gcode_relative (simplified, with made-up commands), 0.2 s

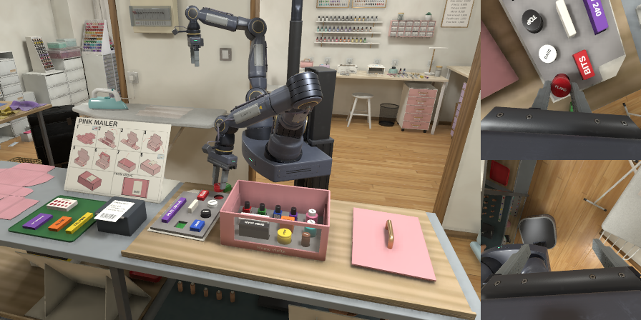R 346 -343 433, 0 0 -100, 0 -100 0, 110. L 374 293 79, 17 9 -98, 47 -88 0, 33. Base. Camera 600 1376 655, -25 -88 -40, -96 27 0

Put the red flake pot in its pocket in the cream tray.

T2 G91 G1 X1.9 Y-3.0 Z-14.6 A0.0 B0.2 C-0.4 S0.0
